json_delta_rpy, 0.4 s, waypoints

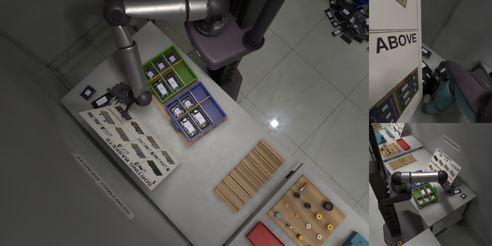R 570 26 768, 24 -12 -96, 50 -83 23, 30, tips 16 16 108, 16 78 108, 6 44 69, -10 40 62, -21 39 56. Base. Camera 418 472 1972, -7 -15 -99, -89 45 0

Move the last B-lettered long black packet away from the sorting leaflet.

{"arm": {"position": {"x": -7.4, "y": -5.4, "z": 0.1}, "rotation": {"roll": 0.9, "pitch": 1.9, "yaw": -0.2}, "grip": 0.16, "thumb": {"thumb_x": 0.0, "thumb_y": 10.0, "thumb_z": -2.0}, "index": {"index_x": 1.0, "index_y": -10.1, "index_z": -3.1}, "middle": {"middle_x": 0.0, "middle_y": 0.0, "middle_z": -4.0}, "ring": {"ring_x": 0.0, "ring_y": 0.9, "ring_z": -4.0}, "little": {"little_x": 0.8, "little_y": 1.0, "little_z": -3.0}}, "base": {"forward": -0.1, "left": 0.1, "turn_left": 0.0}}
